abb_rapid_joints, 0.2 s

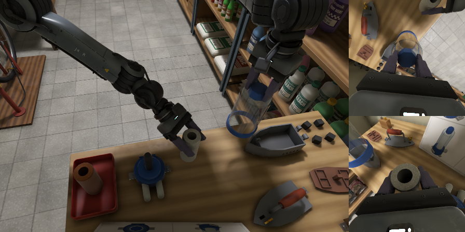R joints 9 14 -75 69 19 -10 -154, 370 75 136, 62 55 -56, 67 -74 0, 59. L joints -14 5 -7 121 11 -107 113, 343 235 318, 0 0 -100, -90 -43 0, 46. Torso joints 727. Base. Camera 670 -84 710, -58 17 -79, 23 97 4
T_ROB_R: MoveAbsJ [8.9,13.9,-75.1,69.1,19.4,-10.0,-153.5], vmax, fine, tool0;
T_ROB_R: g_MoveTo 58.9;
T_ROB_L: MoveAbsJ [-13.6,4.9,-6.7,120.5,11.1,-106.8,112.6], vmax, fine, tool0;
T_ROB_L: g_MoveTo 46.1;
Set_torso [727.0];
Set_base [0.0,0.0,0.0];

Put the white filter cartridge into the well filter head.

T_ROB_R: MoveAbsJ [8.7,19.6,-74.8,81.2,19.5,-16.4,-154.3], vmax, fine, tool0;
T_ROB_R: g_MoveTo 49.0;
T_ROB_L: MoveAbsJ [-13.5,5.0,-6.8,120.6,11.1,-106.9,112.7], vmax, fine, tool0;
T_ROB_L: g_MoveTo 36.4;
